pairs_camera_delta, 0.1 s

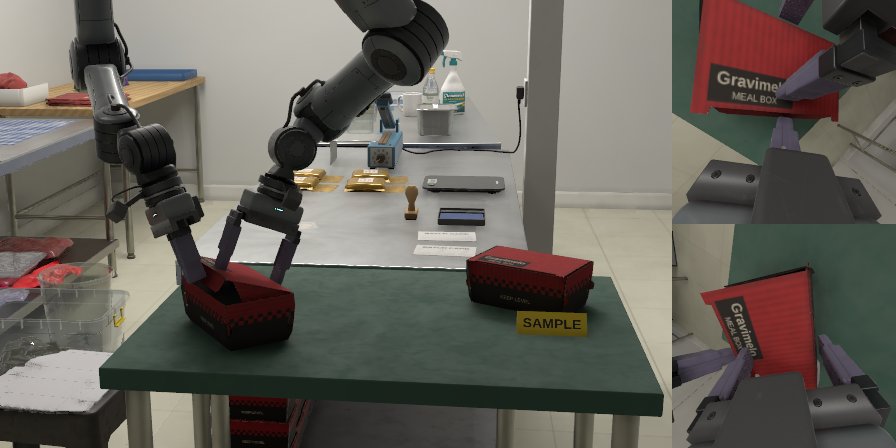R -140 73 1574, -33 94 4, 80 26 54, 94. L -222 78 1520, 36 93 5, 47 -13 -87, 0. Base. Camera 551, -1 -97 -24

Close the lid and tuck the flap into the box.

R: position x=+0 y=+0 z=+0 rotation rx=+0.0 ry=+0.0 rz=-0.1 | L: position x=+10 y=-1 z=+6
